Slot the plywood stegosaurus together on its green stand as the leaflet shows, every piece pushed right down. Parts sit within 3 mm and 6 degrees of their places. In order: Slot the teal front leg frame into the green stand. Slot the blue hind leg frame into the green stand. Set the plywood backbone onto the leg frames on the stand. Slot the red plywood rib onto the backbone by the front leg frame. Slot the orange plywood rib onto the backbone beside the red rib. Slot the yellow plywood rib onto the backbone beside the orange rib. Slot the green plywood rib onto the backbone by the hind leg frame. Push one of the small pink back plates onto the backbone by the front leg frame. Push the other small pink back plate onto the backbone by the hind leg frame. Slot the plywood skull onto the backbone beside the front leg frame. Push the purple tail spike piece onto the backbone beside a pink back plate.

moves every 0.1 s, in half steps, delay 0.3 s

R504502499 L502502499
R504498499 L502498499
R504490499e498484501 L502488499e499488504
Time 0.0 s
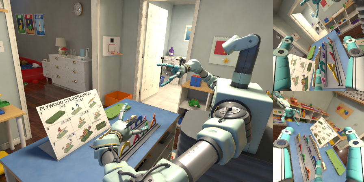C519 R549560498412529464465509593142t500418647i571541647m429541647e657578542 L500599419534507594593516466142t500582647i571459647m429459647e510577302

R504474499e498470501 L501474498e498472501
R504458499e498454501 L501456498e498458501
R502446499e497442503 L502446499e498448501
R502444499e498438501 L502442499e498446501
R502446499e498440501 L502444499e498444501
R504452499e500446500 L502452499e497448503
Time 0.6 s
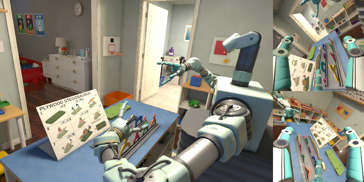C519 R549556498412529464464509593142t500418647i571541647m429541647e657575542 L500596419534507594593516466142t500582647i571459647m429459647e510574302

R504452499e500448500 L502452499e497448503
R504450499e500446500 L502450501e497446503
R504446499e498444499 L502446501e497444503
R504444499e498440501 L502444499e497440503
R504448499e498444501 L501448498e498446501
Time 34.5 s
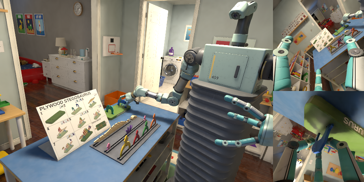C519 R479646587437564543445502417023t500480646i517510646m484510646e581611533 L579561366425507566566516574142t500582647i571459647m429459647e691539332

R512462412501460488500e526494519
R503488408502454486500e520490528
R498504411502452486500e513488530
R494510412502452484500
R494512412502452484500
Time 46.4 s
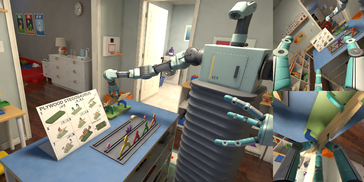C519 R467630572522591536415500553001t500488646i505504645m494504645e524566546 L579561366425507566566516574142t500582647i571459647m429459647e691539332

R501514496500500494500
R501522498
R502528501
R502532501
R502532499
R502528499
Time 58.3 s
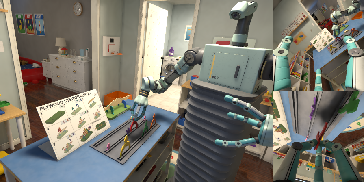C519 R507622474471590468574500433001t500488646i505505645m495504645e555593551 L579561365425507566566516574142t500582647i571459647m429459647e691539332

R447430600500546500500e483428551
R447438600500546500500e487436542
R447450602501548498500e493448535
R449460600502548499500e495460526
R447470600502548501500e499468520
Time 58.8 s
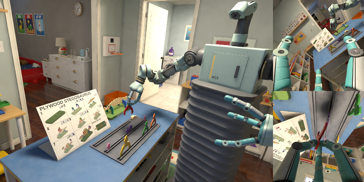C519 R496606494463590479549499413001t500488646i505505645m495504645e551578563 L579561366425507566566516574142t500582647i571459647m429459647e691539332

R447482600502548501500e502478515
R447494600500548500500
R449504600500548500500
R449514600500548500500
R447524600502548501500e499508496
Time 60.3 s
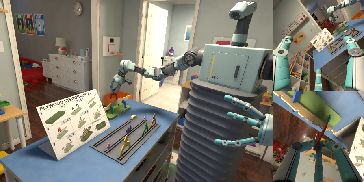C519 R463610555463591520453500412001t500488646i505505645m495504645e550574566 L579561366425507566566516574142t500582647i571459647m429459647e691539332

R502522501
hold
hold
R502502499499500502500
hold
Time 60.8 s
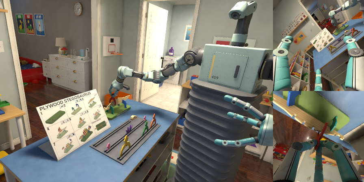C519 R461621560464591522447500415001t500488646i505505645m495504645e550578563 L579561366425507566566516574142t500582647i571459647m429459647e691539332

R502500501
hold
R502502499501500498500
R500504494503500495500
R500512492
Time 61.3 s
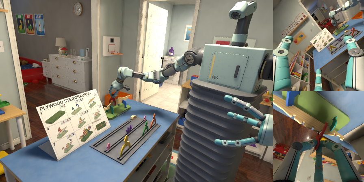C519 R461622559464591522447500415001t500488646i505505645m495504645e550578562 L579561366425507566566516574142t500582647i571459647m429459647e691539332

R500520492503500497500
R501528496
R502532499
R502532501
R504532501
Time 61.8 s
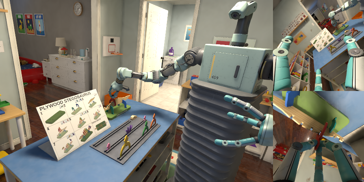C519 R461623558466591524447503415001t500488646i505505645m495504645e549578562 L579561366425507566566516574142t500582647i571459647m429459647e691539332

R502526501
hold
R500508500500500500500
R502504501
hold
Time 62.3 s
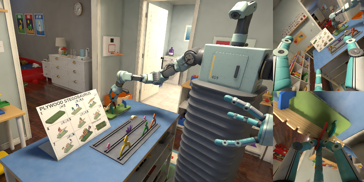C519 R461630558466591524447503415001t500488646i505505645m495504645e549580560 L579561366425507566566516574142t500582647i571459647m429459647e691539332

hold
R502502501t500517491i481488486m519488485
R502500501t500506497i493496496m507496496
Rt500499500i501500500m499500500
Rt500498500i502501500m499501500
R501500502t500497500i503501500m498501500
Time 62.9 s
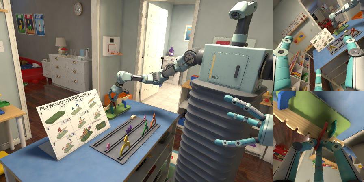C519 R461630558466591524447503415001t500488646i505505645m495504645e549580560 L579561366425507566566516574142t500582647i571459647m429459647e691539332

Rt500497499i503501499m497502499
Rt500493500i508503501m492504500
Rt500495500m491504500
Rt500498500i506503501m493503501
Ri504502501
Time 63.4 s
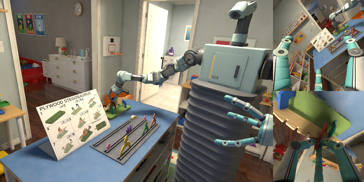C519 R461630558467591524447503415008t500484646i508506645m492506646e549580560 L579561366425507566566516574142t500582647i571459647m429459647e691539332

R504500499t500501501
hold
hold
R502500499
hold
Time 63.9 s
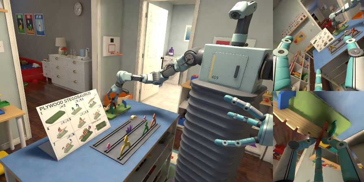C519 R461629558467591524447503415023t500480647i517510647m483510646e549580560 L579561366425507566566516574142t500582647i571459647m429459647e691539332

hold
R507480498
R514462493499496502500
R535446484498488506500
R558448476498476508500e558506532
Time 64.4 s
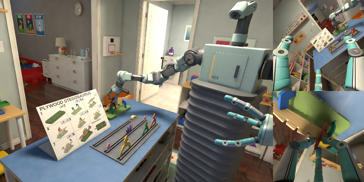C519 R461629558467591524447503415023t500480647i517510647m483510646e549580560 L579561366425507566566516574142t500582647i571459647m429459647e691539332

R578468469497466512500
R587486467496460514500
R591502466494458515500
R590508465494456517500
R590510465494456517500
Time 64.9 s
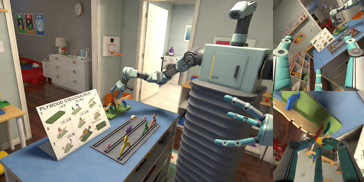C519 R470620553459590518459500409023t500480647i517510647m483510646e557580565 L579561366425507566566516574142t500582647i571459647m429459647e691539332

R590510465495454517500e621522504
R589510467495454517500e622516500
R589510467495454517500e620510498
R589510467494456517500e618500498
R590510465494456517500e615494497
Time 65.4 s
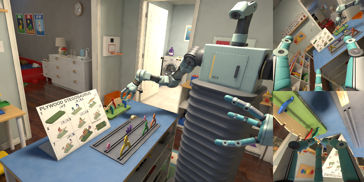C519 R487621545446584500490493401023t500480647i517510647m483510646e581586568 L579561366425507566566516574142t500582647i571459647m429459647e691539332

R590510465494456517500e611486496
R590512465495454517500e604478496
R587512467495454517500e598472496
R587512467495454517500e592466497
R587510467495454517500e585470489
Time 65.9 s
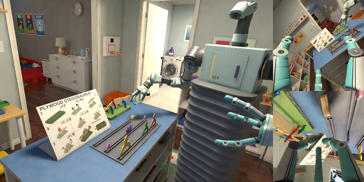C519 R505623537440577479522490403023t500480647i517510647m483510646e606587567 L579561366425507566566516574142t500582647i571459647m429459647e691539332

R587510469495456517500e583482476
R587510469494456517500e577492466
R585510466494454517500e569504456
R585512466494454517500e561498462
R585510466495454517500e554502458
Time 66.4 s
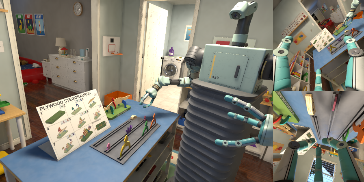C519 R523624529442569458552492415023t500480647i517510647m483510646e625582565 L579561365425507566566516574142t500582647i571459647m429459647e691539332

R580510469495456517500e547504461
R573510471496460515500e538512456
R560508476495466511500e526514463
R544508482496476509500e518510472
R527506491498484506500e510504486
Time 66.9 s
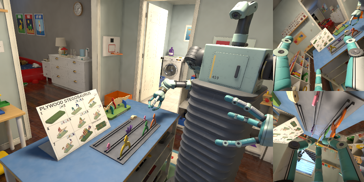C519 R540626522450561438576497436023t500480647i517510647m483510646e638582555 L579561365425507566566516574142t500582647i571459647m429459647e691539332

R514506495499492502500e503500495
hold
hold
hold
hold
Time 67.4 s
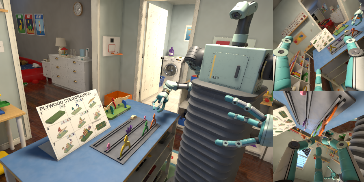C519 R548627518457557431585501447023t500480647i517510647m483510646e642585550 L579561365425507566566516574142t500582647i571459647m429459647e691539332

hold
R499502504
R498504506
hold
R499504504
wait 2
R498516493
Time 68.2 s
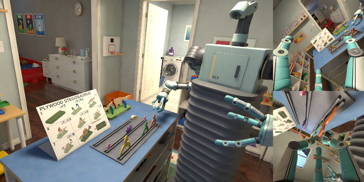C519 R548627518457558431585500447023t500480647i517510647m483510646e642585550 L579561365425507566566516574142t500582647i571459647m429459647e691539332

R494530484
R490548475
R488558476
R487558480
R487550486
R491532494
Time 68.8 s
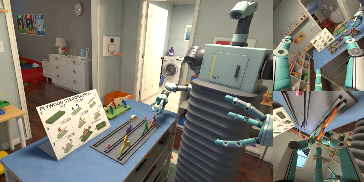C519 R547630516457557430585500447023t500480647i517510647m483510646e641587548 L579561365425507566566516574142t500582647i571459647m429459647e691539332

hold
hold
hold
hold
Rt500506500i496497500m503498501
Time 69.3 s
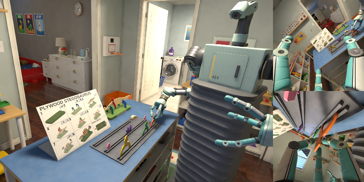C519 R544639513457557430585500447023t500480647i517510647m483510646e638592543 L579561365425507566566516574142t500582647i571459647m429459647e691539332

hold
Rt500506500i495497500m504497500
Rt500506500i495497500m505497500
Rt500506500i495497500m505497500
Rt500501499i499500499m503498499
Rt500510494i489493493m511493493
Rt500518489i479487485m520487485
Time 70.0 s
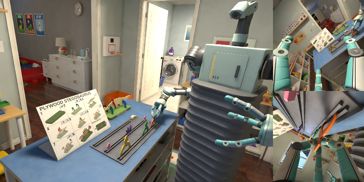C519 R544639513457558431585500447012t500487647i512507647m487508647e638592543 L579561365425507566566516574142t500582647i571459647m429459647e691539332

Rt500524484i474483479m525483479
Rt500524485i479484483m520484483
R501492502i481484483
R501470502m519484483
R495446511500506500500t500523486i481483483m519483483e510480519
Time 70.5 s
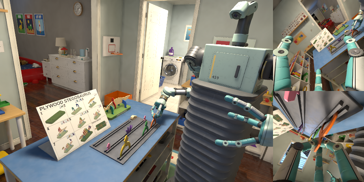C519 R544639513457558431585500447001t500490646i505506644m494506644e638592543 L579561365425507566566516574142t500582647i571459647m429459647e691539332

R483426527499514502500
R467422547499526502500
R453424569498538499500i482482483m518483483
R444432581498544499500
R438436587498548499500e494488523
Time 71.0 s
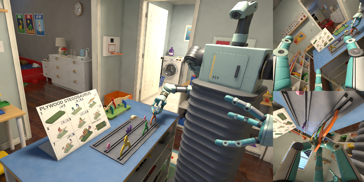C519 R543630515454558433583500444001t500490646i505506644m494506644e639590546 L579561365425507566566516574142t500582647i571459647m429459647e691539332

R436440589499550502500t500524485i483482484m517482484e487496517
R436440587499550502500e483500516
R433444584499550502500e475502518
R432448579500550500500e464508520
R427456574500552500500
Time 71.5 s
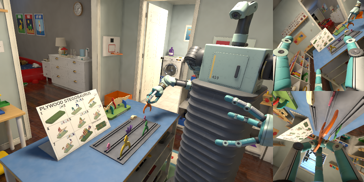C519 R532617530437558448564500423001t500490646i505505644m494506644e638586551 L579561365425507566566516574142t500582647i571459647m429459647e691539332

R424464569500552500500i484481485m516482485
R418470561499552502500
R415476557499550502500e415544501
R411484549500550500500e400554489
R408490544500550500500e386558479
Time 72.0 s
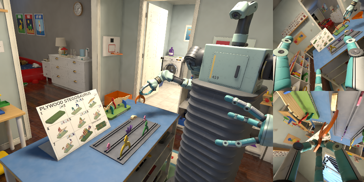C519 R516606548422558475530500405001t500490646i505505644m494505644e631588555 L579561365425507566566516574142t500582647i571459647m429459647e691539332

R403496539500552500500t500525484i486481486m515482486e374560467
R398504534500552500500e365558455
R395510529500552500500e358556443
R394512526500550500500e352548433
R395514524500550500500
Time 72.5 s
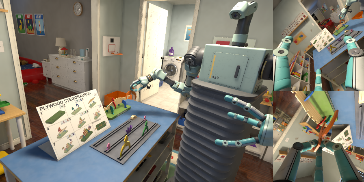C519 R497603558418557504495500400001t500489646i505505644m494505644e611599553 L579561365425507566566516574142t500582647i571459647m429459647e691539332

R395518522500550500500t500525483i487480486m514481486
R404534521500546500500
R419556516500538500500
R444572510500526500500m513481487
R470572505
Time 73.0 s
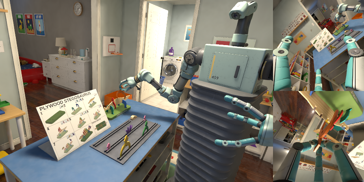C519 R477605564423557529464499407001t500489646i505505644m494505644e582608540 L579561365425507566566516574142t500582647i571459647m429459647e691539332

R489558501502506501500t500526483i488480487m512481487
R499536502
hold
hold
hold
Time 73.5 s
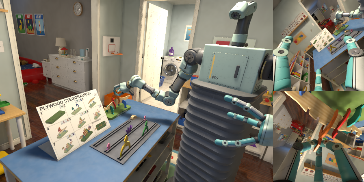C519 R466616566430557543448500415001t500489646i506505644m494505644e571610531 L579561366425507566566516574142t500582647i571459647m429459647e691539332

Rt500526482i489480487m511481487
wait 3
Ri490480488m510481488
hold
R502502501
hold
hold
R500504500499502498500
R497508497499504496500
R495516497497506495500
R496526499499504496500
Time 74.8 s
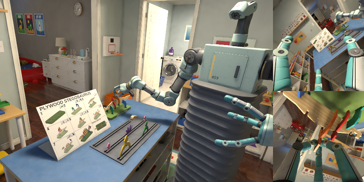C519 R466618566430557543447500415001t500489646i506504644m494505644e572610531 L579561365425507566566516574142t500582647i571459647m429459647e691539332

R500532500
R501536502
R502534501
R501532502
R502522501t500524485i478486481m522486481
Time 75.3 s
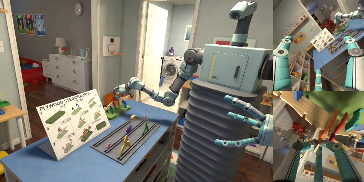C519 R465622566433559545445501416001t500489646i506504644m494505644e570610529 L579561365425507566566516574142t500582647i571459647m429459647e691539332

R502514501
hold
Rt500523486
R501506502
hold
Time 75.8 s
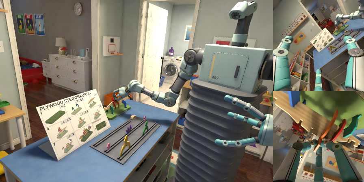C519 R465627566433559545445501416001t500489646i505505644m494505644e572611529 L579561365425507566566516574142t500582647i571459647m429459647e691539332

hold
R501504502t500512494i488492492m512492492
R501502502t500499500i499500500m501500500
Rt500499500i501501500m499501500
Rt500498500i502501500m498501500
Rt500497499i503501499m497501499
Rt500494499i507503500m494502500
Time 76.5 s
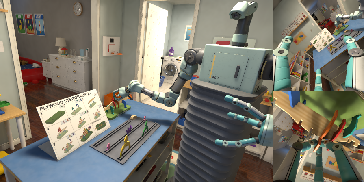C519 R465627566433559545445501416004t500487647i506506645m493506645e572611529 L579561365425507566566516574142t500582647i571459647m429459647e691539332

Rt500494500i508503501m493503501
Ri507502502m494502502
Ri505501502m496501502
R505490497m497501501
R510474492
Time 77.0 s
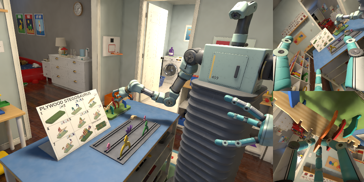C519 R465627566433559545445501416018t500481646i513509645m487509645e572611529 L579561366425507566566516574142t500582647i571459647m429459647e691539332

R521458474499494502500
R531448450500486500500
R538456423500474500500
R540474401500464500500
R539494388499456502500
